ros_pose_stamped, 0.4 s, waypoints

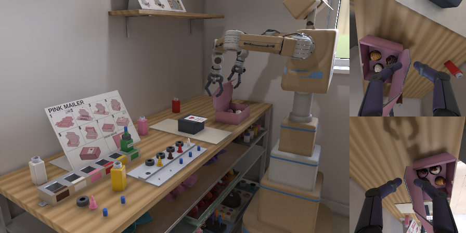R 480 -155 186, 17 20 -96, -92 39 -8, 25, tips 0 -21 146, 0 21 146. L 491 147 186, 15 -22 -96, 94 34 7, 24, tips 0 21 146, 0 -20 146. Base. Camera -154 1665 578, 50 -81 -31, -85 -52 -1
right_pose: {position: {x: 0.4803, y: -0.1549, z: 0.1857}, orientation: {x: -0.551, y: 0.824, z: 0.038, w: 0.128}}
right_gripper: {position: 0.0248}
right_thumb: {thumb_x: 0.0000, thumb_y: -0.0207, thumb_z: 0.1457}
right_index: {index_x: 0.0000, index_y: 0.0207, index_z: 0.1463}
left_pose: {position: {x: 0.4915, y: 0.1466, z: 0.1862}, orientation: {x: 0.573, y: 0.809, z: -0.045, w: 0.127}}
left_gripper: {position: 0.0239}
left_thumb: {thumb_x: 0.0000, thumb_y: 0.0207, thumb_z: 0.1457}
left_index: {index_x: 0.0000, index_y: -0.0198, index_z: 0.1465}
base: {forward: 0.0000, left: 0.0000, turn_left: 0.000}

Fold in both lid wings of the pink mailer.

right_pose: {position: {x: 0.4794, y: -0.1547, z: 0.1858}, orientation: {x: -0.551, y: 0.824, z: 0.038, w: 0.128}}
right_gripper: {position: 0.0136}
right_thumb: {thumb_x: 0.0000, thumb_y: -0.0147, thumb_z: 0.1457}
right_index: {index_x: 0.0000, index_y: 0.0148, index_z: 0.1463}
left_pose: {position: {x: 0.4913, y: 0.1460, z: 0.1869}, orientation: {x: 0.573, y: 0.809, z: -0.045, w: 0.127}}
left_gripper: {position: 0.0115}
left_thumb: {thumb_x: 0.0000, thumb_y: 0.0147, thumb_z: 0.1457}
left_index: {index_x: 0.0000, index_y: -0.0127, index_z: 0.1465}
base: {forward: 0.0003, left: -0.0002, turn_left: 0.001}
